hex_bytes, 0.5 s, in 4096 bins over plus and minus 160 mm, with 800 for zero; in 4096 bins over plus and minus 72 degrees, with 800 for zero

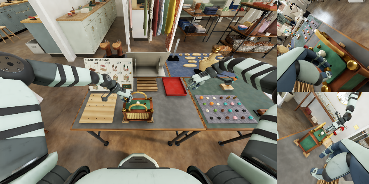R 327 430 383, -17 98 -2, -98 -17 -12, 18, tips 13 18 104, 13 61 106, 5 36 62, -8 34 56. L -79 507 338, -1 100 -1, -100 -1 -2, 8, tips 12 -30 104, 20 -49 104, 4 -51 105, -9 -36 47. Base. Head 0 50. Camera 681, 0 77 64, 100 0 0

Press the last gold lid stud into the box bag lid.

800800800800800800C7980080080080080080080080080080080080080C6D885D800800800FFF800800800800800800800800800800800800800800800800800
